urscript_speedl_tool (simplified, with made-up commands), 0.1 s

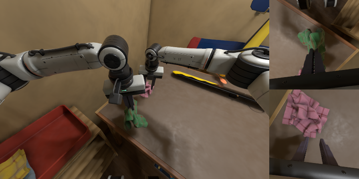R 93 419 444, 3 98 18, 99 0 -17, 37. L -16 343 230, 11 99 10, -99 12 -8, 3. Base. Head 0 45. Camera 1312, 0 71 71, 100 0 0

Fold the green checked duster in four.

right: speedl(in_tool([0.000, 0.000, 0.000, 0.00, 0.00, 0.00]), a=5)
right: rq_move(182)
left: speedl(in_tool([-0.077, 0.159, -0.042, 0.27, -0.30, -0.57]), a=5)
left: rq_move(255)
set_base([0.000, 0.000, 0.00])
set_head([0.00, 0.00])
